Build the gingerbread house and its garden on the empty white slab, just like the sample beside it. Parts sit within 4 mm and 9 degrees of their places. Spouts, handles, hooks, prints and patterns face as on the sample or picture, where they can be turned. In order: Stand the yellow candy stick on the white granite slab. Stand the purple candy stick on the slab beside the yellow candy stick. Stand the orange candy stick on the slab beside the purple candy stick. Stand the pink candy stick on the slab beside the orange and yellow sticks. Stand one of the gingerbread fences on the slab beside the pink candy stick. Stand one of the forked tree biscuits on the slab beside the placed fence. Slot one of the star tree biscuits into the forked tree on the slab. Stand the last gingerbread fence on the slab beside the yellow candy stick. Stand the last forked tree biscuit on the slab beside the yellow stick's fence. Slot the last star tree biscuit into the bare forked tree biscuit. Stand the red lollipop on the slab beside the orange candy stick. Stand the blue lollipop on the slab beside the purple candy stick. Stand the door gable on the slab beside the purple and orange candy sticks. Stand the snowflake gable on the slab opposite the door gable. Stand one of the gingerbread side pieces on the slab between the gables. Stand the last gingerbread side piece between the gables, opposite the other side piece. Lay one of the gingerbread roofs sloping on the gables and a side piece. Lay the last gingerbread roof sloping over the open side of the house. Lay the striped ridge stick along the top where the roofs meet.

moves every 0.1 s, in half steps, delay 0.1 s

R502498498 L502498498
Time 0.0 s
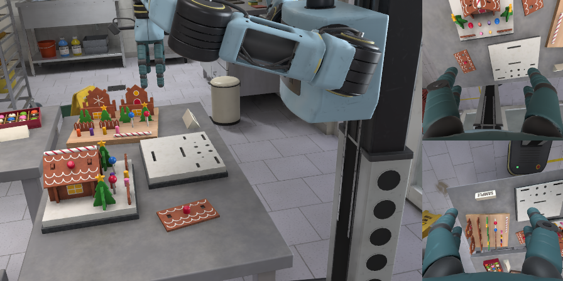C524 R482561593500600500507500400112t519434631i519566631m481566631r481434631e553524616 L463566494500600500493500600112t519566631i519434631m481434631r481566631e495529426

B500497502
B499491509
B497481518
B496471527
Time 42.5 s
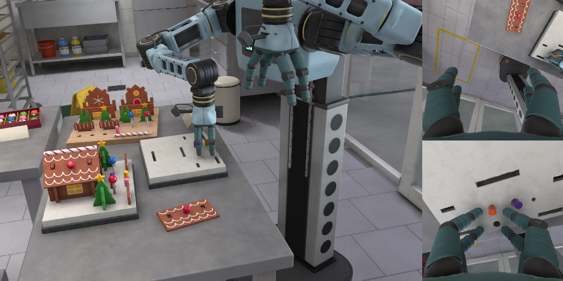C524 R491628523500600503502497600032t519476631i519524631m481524631r481476631e452572587 L530566455500600500445500583112t519566631i519434631m481434631r481566631e600542449

R500476502
R498466504498498500500
R484454514498494500500
R464448528498488500500
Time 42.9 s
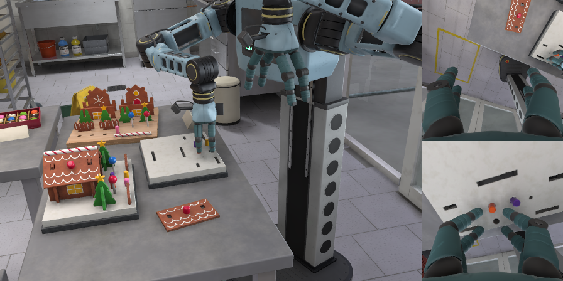C524 R491625523500600503502498600032t519476631i519524631m481524631r481476631e452570587 L530566455500600500445500583112t519566631i519434631m481434631r481566631e600542449

R434450551500480500500
R409456571500476498500
R391466585500472498500
R383474591500470500500
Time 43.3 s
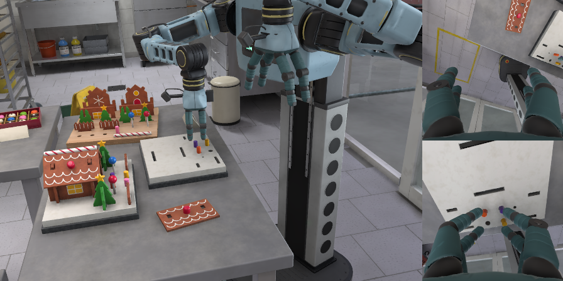C524 R483618529500600502493498600032t519476631i519524631m481524631r481476631e448566596 L530566455500600500445500583112t519566631i519434631m481434631r481566631e600542449

R381482593500470500500
R381488593500470500500
R381494593500470500500
R379498593500470500500
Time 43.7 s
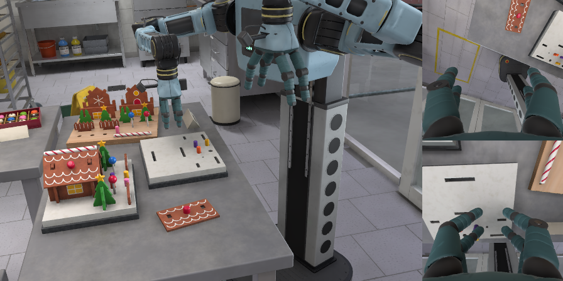C524 R464614543500600501476499597032t519476631i519524631m481524631r481476631e445562617 L530566455500600500445500583112t519566631i519434631m481434631r481566631e600542449

R379502593500470500500
R381504593500470500500
R381510593500470502500
R383516593500470502500
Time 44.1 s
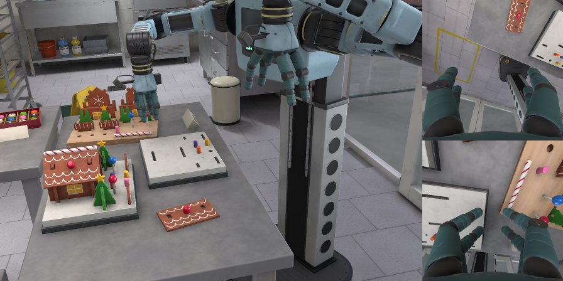C524 R444614558501600500460500592032t519476631i519524631m481524631r481476631e448559634 L530566455500600500445500583112t519566631i519434631m481434631r481566631e600542449

R391526587500472502500
R403534577500474502500
R433540555500480502500
R460540532
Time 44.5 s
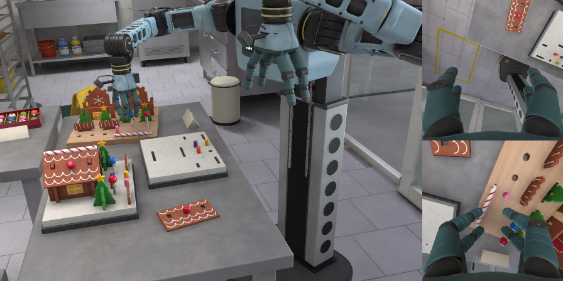C524 R426618572501600500446501584032t519476631i519524631m481524631r481476631e452558644 L530566455500600500445500583112t519566631i519434631m481434631r481566631e600542449

R484532514500494502500
R496522504
hold
R502504500
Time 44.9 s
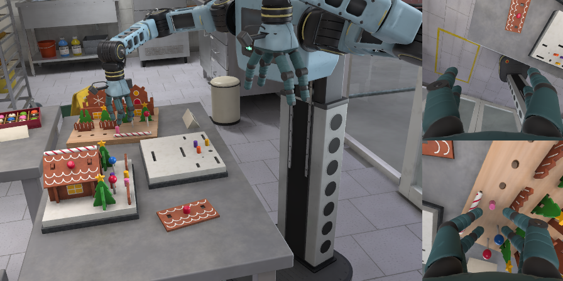C524 R421624576501600500442500581032t519476631i519524631m481524631r481476631e452559645 L530566455500600500445500583112t519566631i519434631m481434631r481566631e600542449

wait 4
R502498500
hold
hold
R502514500t500505500i500495500m500495500r500504500e498496498
R502530500
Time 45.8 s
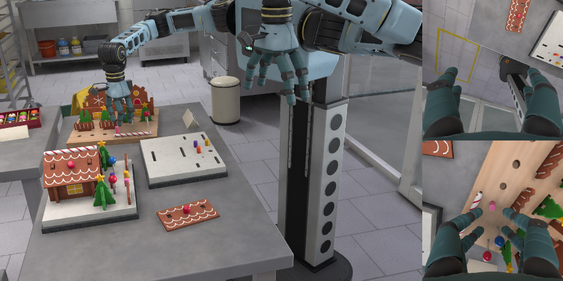C524 R421624576500600500442500581032t519476631i519524631m481524631r481476631e452559645 L530566455500600500445500583112t519566631i519434631m481434631r481566631e600542449

R502536500t500505500i500495500
R502530500t500505500i500495500m500495500r500504501
R502518500t500505500i500495500m500495500
Rt500505500i500495500m500495500r500504500
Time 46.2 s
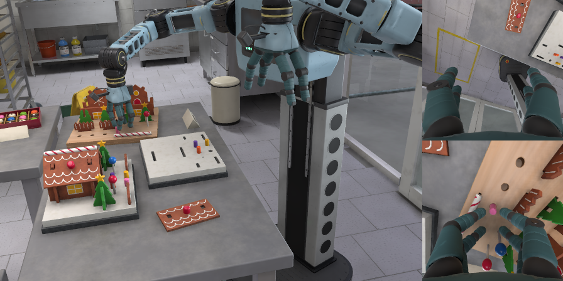C524 R421629575500600500442500581020t519482631i519519631m481519631r481480631e452559644 L530566455500600500445500583112t519566631i519434631m481434631r481566631e600542449

Rt500505500i500495500m500495500r500505500
Rt500505500i500495500m500495500r500505500
Rt500505500i500495500m500495500r500505500
Rt500499500i500500499m500495500r500505500
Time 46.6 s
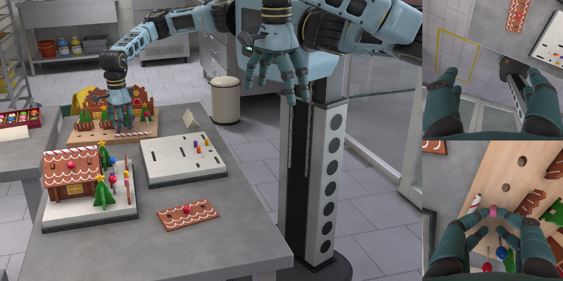C524 R421630575500600500442500581010t519488631i519514631m481513631r481485631e452560644 L530566455500600500445500583112t519566631i519434631m481434631r481566631e600542449

Ri500500499m500495500r500505500
Rm500495500r500505500
Rm500496500r500505500
Rt500501500i500499500m500499500r500501500
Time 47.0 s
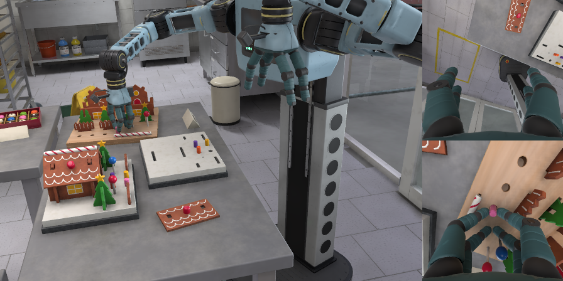C524 R421630575500600500442500581011t519487631i519514631m481507631r481491631e452560644 L530566455500600500445500583112t519566631i519434631m481434631r481566631e600542449

Rt500505498i500493498m500495497r500506497
Rt500508497i500488496m500490495r500510495
R502494502t500509496i500486494m500487493r500513493
R502486502m500488494r500512494
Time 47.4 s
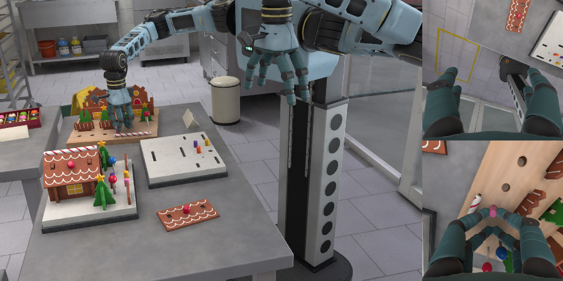C524 R421630575500600500442500581008t519489631i519513631m481505630r481493631e452560644 L530566455500600500445500583112t519566631i519434631m481434631r481566631e600542449

R502474502
R502462500
R502444500
R504426500
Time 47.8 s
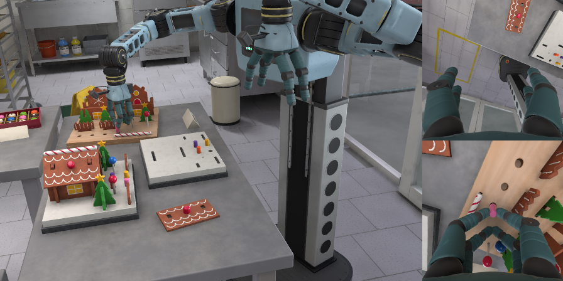C524 R421626575500600500442500581007t519489630i519512631m481505630r481494630e452559644 L530566455500600500445500583112t519566631i519434631m481434631r481566631e600542449

R508400496500502500500
R514378492
R526364486500504500500
R538362480500504498500
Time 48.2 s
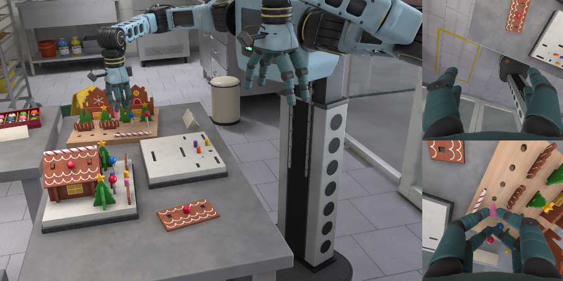C524 R422610574500600500442500582007t519489630i519512631m481505630r481494630e452555645 L530566455500600500445500583112t519566631i519434631m481434631r481566631e600542449

R554368469500504498500
R568380459
R588400447500504500500e480470454
R601420439e477472446
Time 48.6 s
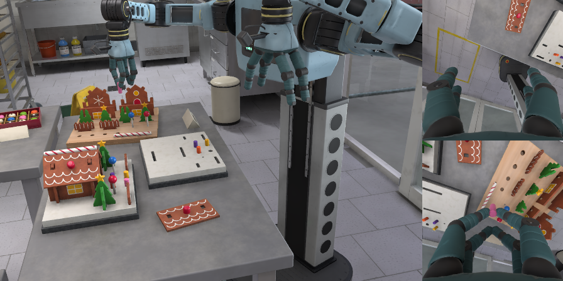C524 R430589569500600499444501583007t519489630i519512631m481505630r481494630e451550643 L530566455500600500445500583112t519566631i519434631m481434631r481566631e600542449

R615448431e475478434
R623470427500504498500e475484424
R625496425e477488416
R625514425500504498500
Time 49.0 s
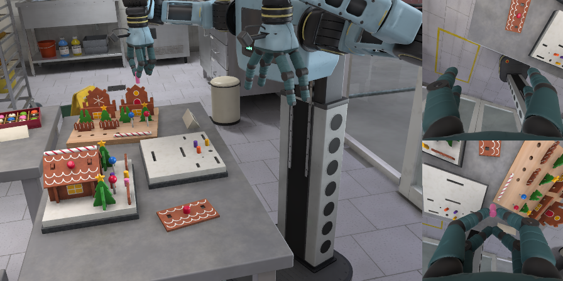C524 R448580558499600500446500584007t519489630i519512631m481505630r481494630e447547634 L530566455500600500445500583112t519566631i519434631m481434631r481566631e600542449

R625532427
R623546429500504498500
R619558431
R617568433498504498500
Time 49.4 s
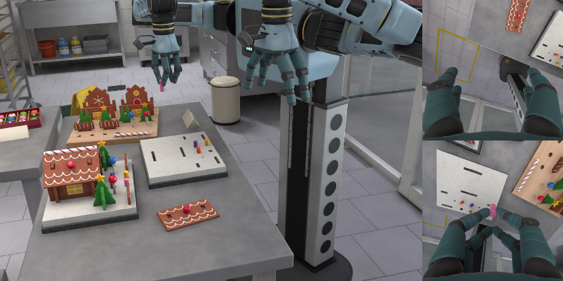C524 R467585546499600500447499585007t519489630i519512631m481505630r481494630e444546619 L530566455500600500445500583112t519566631i519434631m481434631r481566631e600542449

R611576435498504498500
R607584437
R601594441498504498500
R593602445
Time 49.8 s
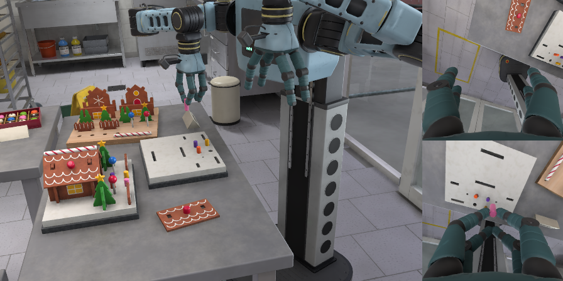C524 R485598535499600500449499586007t519489630i519512631m481505630r481494630e444550602 L530566455500600500445500583112t519566631i519434631m481434631r481566631e600542449

R580608455
R564606465498502498500
R542592480
R524570490
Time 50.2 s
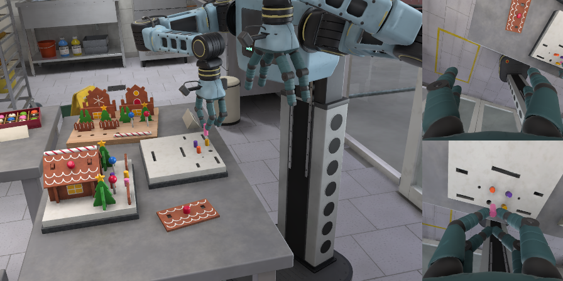C524 R497614528500600501450499587007t519489630i519512631m481505630r481494630e448558588 L530566455500600500445500583112t519566631i519434631m481434631r481566631e600542449

R512546498
R504526502498502500500
R502512502
hold
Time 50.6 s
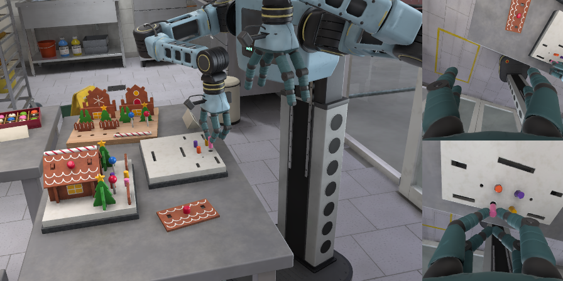C524 R499622527500600500451500587007t519489630i519512631m481505630r481494630e450563586 L530566455500600500445500583112t519566631i519434631m481434631r481566631e600542449

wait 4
R500500504
hold
hold
R500500504
R500502504
R498506506
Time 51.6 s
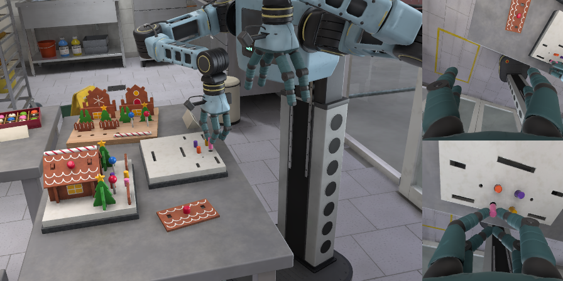C524 R499623527500600500451500587007t519489630i519512631m481505630r481494630e450563586 L530566455500600500445500583112t519566631i519434631m481434631r481566631e600542449

R498510504
R500512504
R500512502
R502512502
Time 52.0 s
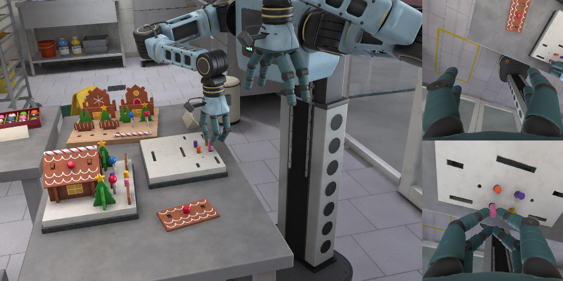C524 R499624527500600500451500587007t519489630i519512631m481505630r481494630e450564586 L530566455500600500445500583112t519566631i519434631m481434631r481566631e600542449

R500512502
R500512504
R500512504
R500512504
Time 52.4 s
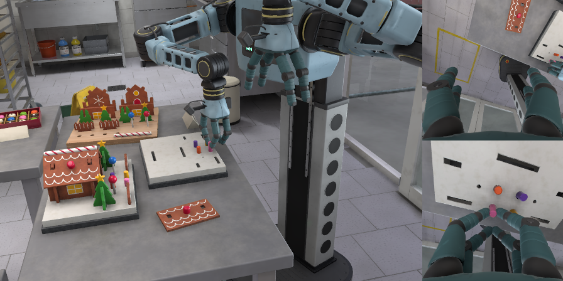C524 R499626527500600500451500587007t519489630i519512631m481505630r481494630e450564586 L530566455500600500445500583112t519566631i519434631m481434631r481566631e600542449

R500514502
hold
R500506502
hold
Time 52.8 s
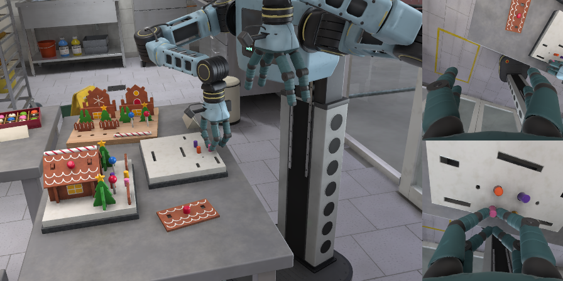C524 R499628527500600500451500587007t519489630i519512631m481505630r481494630e450565586 L530566455500600500445500583112t519566631i519434631m481434631r481566631e600542449

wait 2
Rt500504499i500493497m500494497r500506497
Rt500499500i500499500m500499500r500499500
Rt500498500i500502500m500502500r500498500
Rt500496500i500504500m500504500r500496500
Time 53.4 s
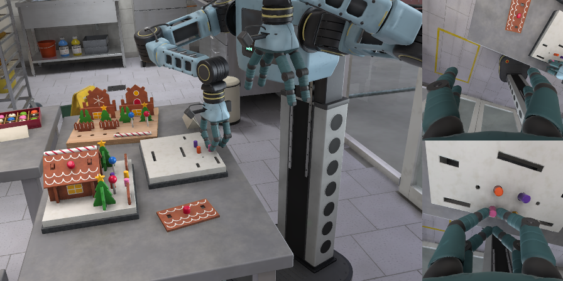C524 R499628527500600500451500587008t519488631i519513631m481505630r481492631e451566586 L530566455500600500445500583112t519566631i519434631m481434631r481566631e600542449

Rt500492500i500509500m500513500r500490500
Rt500492500i500507500r500490500
Rt500496500i500503500m500510500
Rr500496500
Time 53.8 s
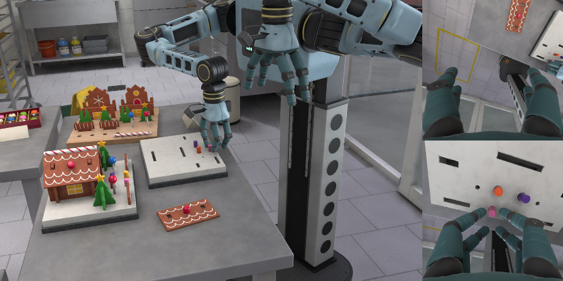C524 R499628527500600500451500587023t519481631i519520631m481515631r481484631e451566586 L530566455500600500445500583112t519566631i519434631m481434631r481566631e600542449

hold
hold
R502496502
R502492502
R502484504
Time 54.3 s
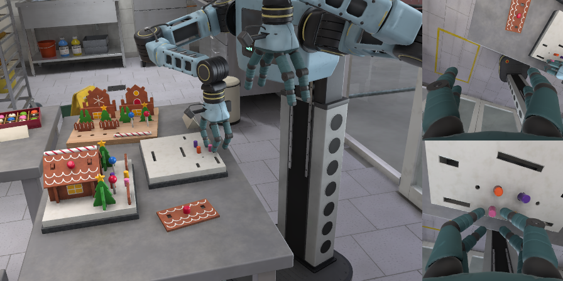C524 R499628527500600500451500587024t519480631i519520631m481520631r481481631e451566586 L530566455500600500445500583112t519566631i519434631m481434631r481566631e600542449

R500472504
R490460508
R472450516500504500500
R442450529500506500500
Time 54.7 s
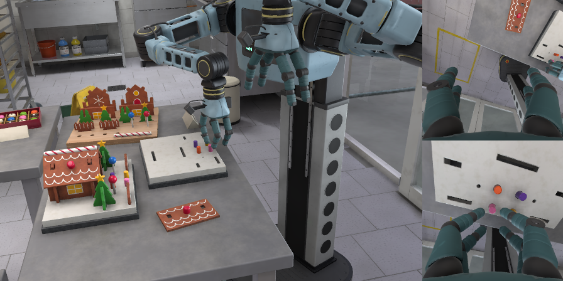C524 R498625527500600500451500587024t519480631i519520631m481520631r481481631e450564587 L530566455500600500445500583112t519566631i519434631m481434631r481566631e600542449

R410454545500510500500
R387462557500512500500
R375468563500514500500
R369476565502514500500 L500498504
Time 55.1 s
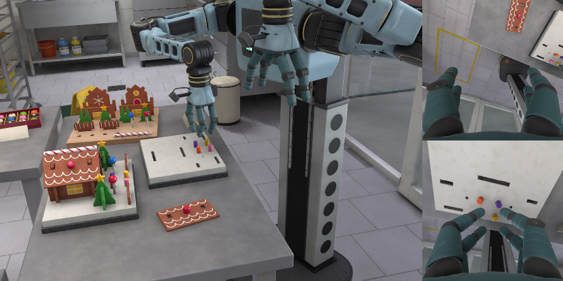C524 R487617533500600499455501589024t519480631i519520631m481520631r481481631e446559598 L530566455500600500445500583112t519566631i519434631m481434631r481566631e600542449

R369480565502514500500
R367484567502514502500
R367488567500514502500
R365490567500514502500
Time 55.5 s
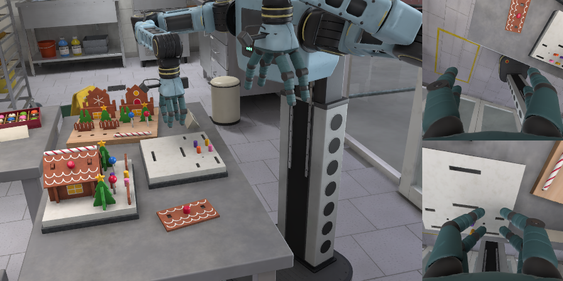C524 R465614543501600500463501593024t519480631i519520631m481520631r481481631e444556617 L530566455500600500445500583112t519566631i519434631m481434631r481566631e600542449

R365494567500514502500e515486576
R365496567502514502500e515486564
R367496567502514502500e512488546
R367500567502514502500e510490536
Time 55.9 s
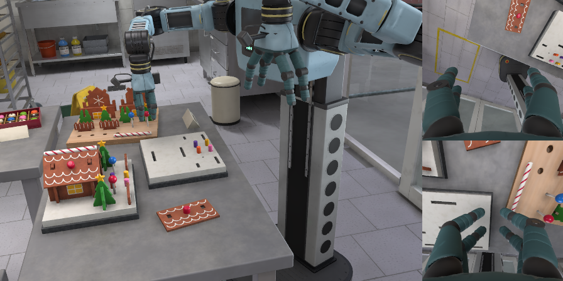C524 R443612554501600499470501595024t519480631i519520631m481520631r481481631e446554630 L530565455500600500445500583112t519566631i519434631m481434631r481566631e600542449

R367500567500514502500
R367504565500514502500
R367506565500514502500
R367510565500514502500
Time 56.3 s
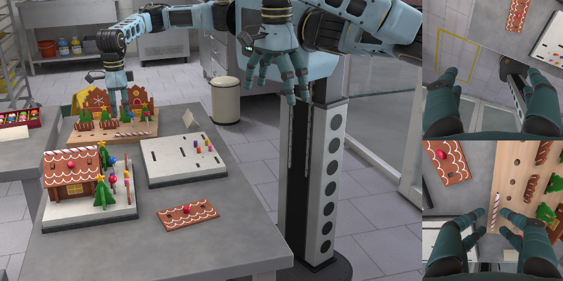C524 R421612564501600500478501597024t519480631i519520631m481520631r481481631e448553636 L530566455500600500445500583112t519566631i519434631m481434631r481566631e600542449

R367514565500514502500
R373520563502512502500
R385526557502512502500
R408532545502510502500
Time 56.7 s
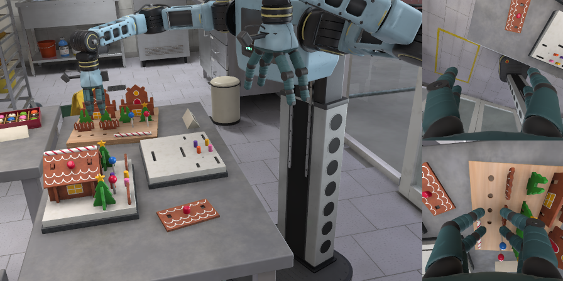C524 R400614575501600499485501599024t519480631i519520631m481520631r481481631e447554634 L530566455500600500445500583112t519566631i519434631m481434631r481566631e600542449

R442538529
R472536514500504504500
R490526504
R498514500
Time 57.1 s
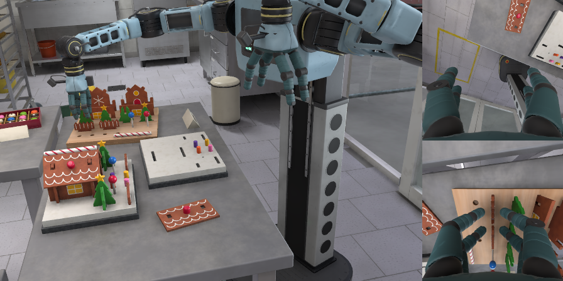C524 R387620581501600500490500599024t519480631i519520631m481520631r481481631e446556629 L530566455500600500445500583112t519566631i519434631m481434631r481566631e600542449

hold
R502502500
hold
hold
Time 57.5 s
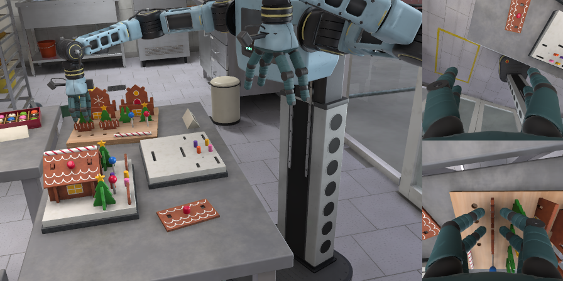C524 R387622581500600500490500600024t519480631i519520631m481520631r481481631e446557629 L530566455500600500445500583112t519566631i519434631m481434631r481566631e600542449

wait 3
R504498500
hold
hold
R502498500
hold
hold
R502508500t500504500i500495500m500496500r500504500
R502518500
R502530502t500504500i500495500r500504500
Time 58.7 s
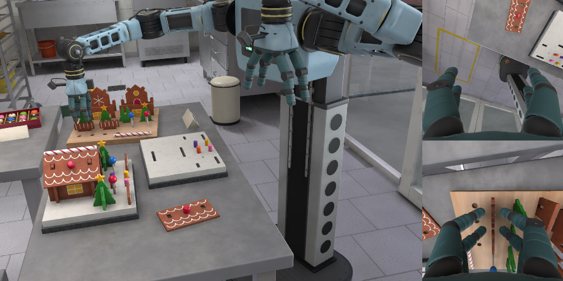C524 R387622580500600500490500600022t519481631i519519631m481519631r481481631e446557629 L530566455500600500445500583112t519566631i519434631m481434631r481566631e600542449

R502534502t500504500i500495500m500496500r500504500
R502530502500500500500t500504500i500495500m500496500r500504500
R502520502t500504500i500495500r500504500
R502510500t500504500i500495500m500496500r500504500
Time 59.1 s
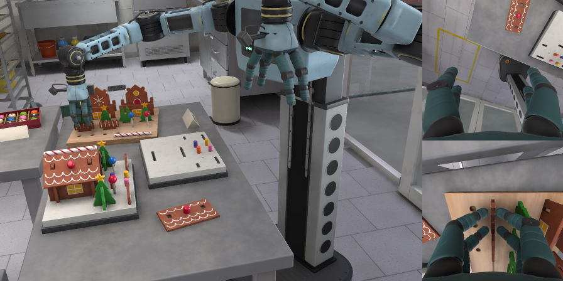C524 R387627580500600500490500600010t519486631i519513631m481514631r481486631e446559628 L530566455500600500445500583112t519566631i519434631m481434631r481566631e600542449

Rt500504500i500495500m500496500r500504500
Rt500504500i500500501r500504500
Rt500499500i500500499m500496500r500502500
R502494502t500502499i500495498m500497499r500503499
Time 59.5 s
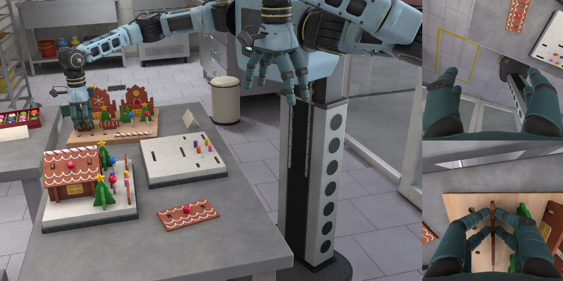C524 R387629580500600500490500600004t519490631i519510632m481511631r481490631e446559628 L530566455500600500445500583112t519566631i519434631m481434631r481566631e600542449

R500488502t500507497i500486494m500490495r500510495
R500476502t500512495i500481491m500484492r500517492
R504464500t500513494i500480490m500483491r500519490
R520454490500508500500r500518491
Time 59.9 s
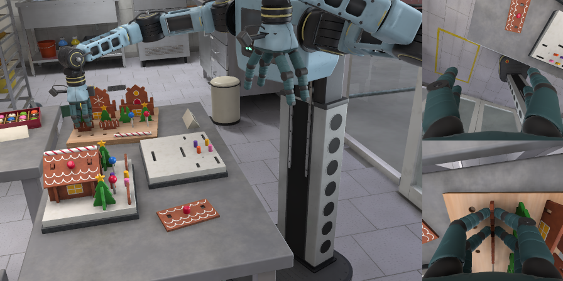C524 R387627580500600500490500599001t519491631i519508631m481509630r481491631e446559628 L530566455500600500445500583112t519566631i519434631m481434631r481566631e600542449

R540448478500518500500
R568450459500528500500
R593454443500536500500t500511495
R611462431500540498500
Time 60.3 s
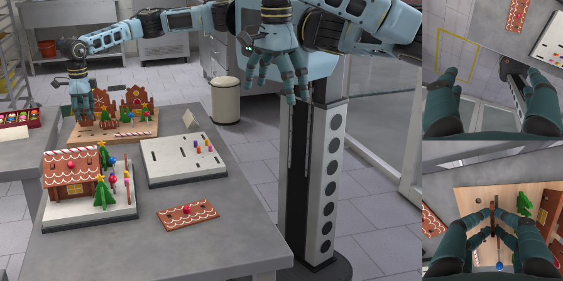C524 R392620577500600500497500600001t519491630i519508631m481509630r481492631e446556631 L530566455500600500445500583112t519566631i519434631m481434631r481566631e600542449

R621470425500544498500e500490502
R625476423500544498500e496490490
R627482423500544498500e494492482
R627486423500544498500
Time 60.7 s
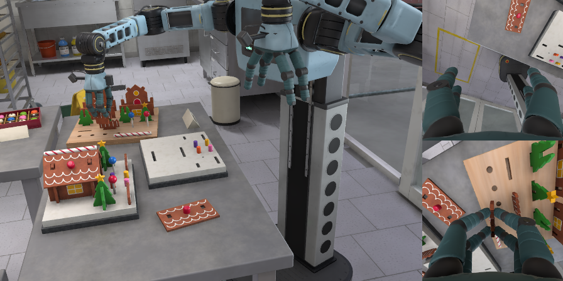C524 R410614566499600500521500598001t519491630i519508631m481509630r481492631e447554633 L530565455500600500445500583112t519566631i519434631m481434631r481566631e600542449

R627488423498544498500
R627490423498544498500
R627492423498546498500
R629494423500546498500
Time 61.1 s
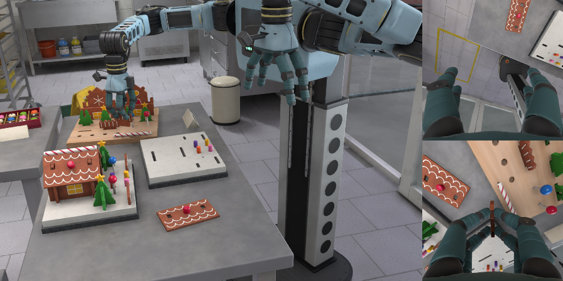C524 R430612553499600500544500590001t519491630i519508631m481509630r481492631e446554628 L530566455500600500445500583112t519566631i519434631m481434631r481566631e600542449

R629494423500544498500
R627496423500544498500
R627498423498544498500e497502408
R627500423498544498500
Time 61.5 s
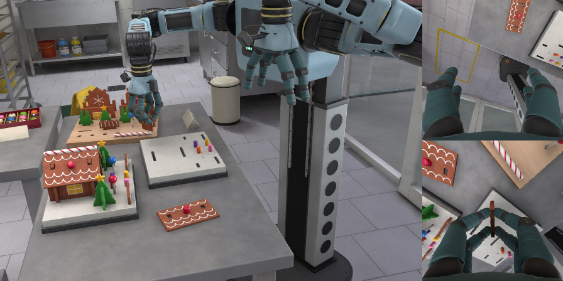C524 R450611540499600500565500576001t519491630i519508631m481509630r481492631e444555617 L530566455500600500445500583112t519566631i519434631m481434631r481566631e600542449

R625502425498544498500
R625506425500544498500
R625508425500544498500
R625512425498544498500
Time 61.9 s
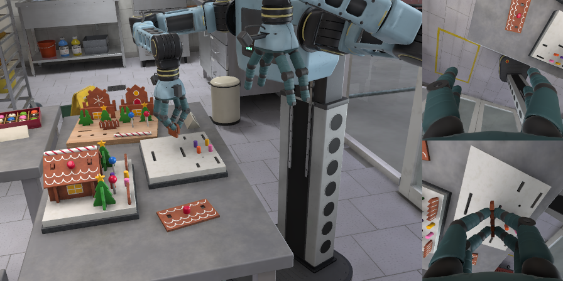C524 R471612528500600500581500558001t519491630i519508631m481509630r481492631e445556600 L530566455500600500445500583112t519566631i519434631m481434631r481566631e600542449

R623516425498544498500
R613522433498542498500
R597528441498536500500
R568534461498526500500
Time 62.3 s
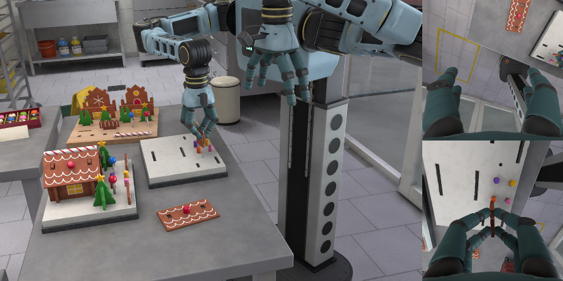C524 R490614515500600500593500537001t519491630i519508631m481509630r481492631e452559581 L530566455500600500445500583112t519566631i519434631m481434631r481566631e600542449

R540536478498516500500
R516530494
R504518500
R500510502
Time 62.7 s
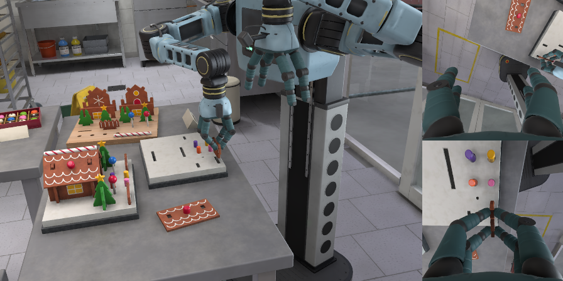C524 R499620510500600500597500526001t519491630i519508631m481509630r481492631e457562573 L530566455500600500445500583112t519566631i519434631m481434631r481566631e600542449

hold
hold
hold
hold
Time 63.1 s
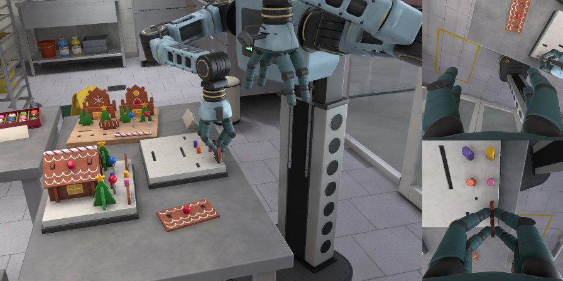C524 R499621509500600500597500525001t519491630i519508631m481509630r481492631e457562574 L530566455500600500445500583112t519566631i519434631m481434631r481566631e600542449

hold
hold
R500498504
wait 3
R500500504500502500500
R500504504498504502500
R500506504498506504500
R500510504
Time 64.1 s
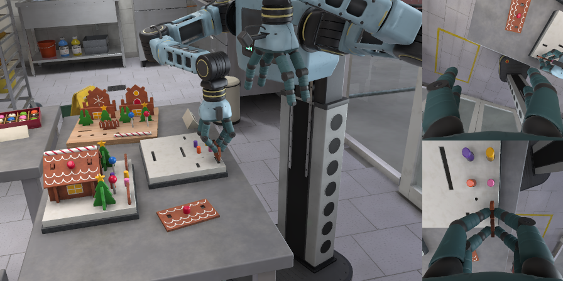C524 R499621510500600500597500524001t519491630i519508631m481509630r481492631e457563574 L530566455500600500445500583112t519566631i519434631m481434631r481566631e600542449

R500512504
R502514504
R500514502
R500514502
